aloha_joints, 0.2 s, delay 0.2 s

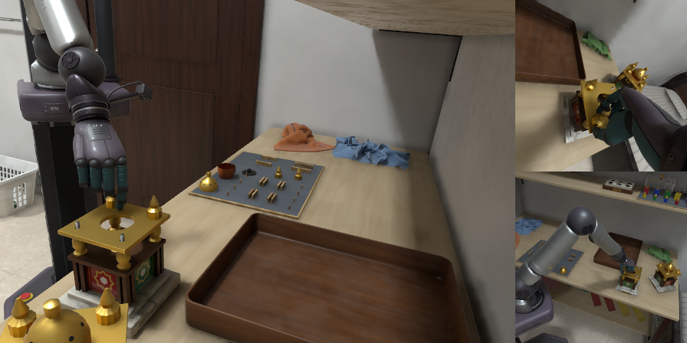R joints 14 42 18 97 -62 10 54, 640 8 169, 0 0 -100, 100 0 0, 15, tips 11 26 125, 20 68 126, 7 45 70, -10 40 63, -21 41 56. Torso joints 735. Camera 1263 -113 472, -77 52 -37, 54 84 8
[0.247, 0.736, 0.311, 1.689, -1.089, 0.178, 0.944, 0.16, 0.011, 0.026, 0.125, 0.020, 0.068, 0.126, 0.007, 0.045, 0.070, -0.010, 0.040, 0.063, -0.021, 0.041, 0.056, 0.735]

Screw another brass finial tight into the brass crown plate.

[0.248, 0.736, 0.312, 1.689, -1.089, 0.179, 0.943, 0.00, 0.005, 0.041, 0.124, 0.026, 0.053, 0.124, 0.007, 0.045, 0.069, -0.010, 0.040, 0.063, -0.021, 0.041, 0.057, 0.735]
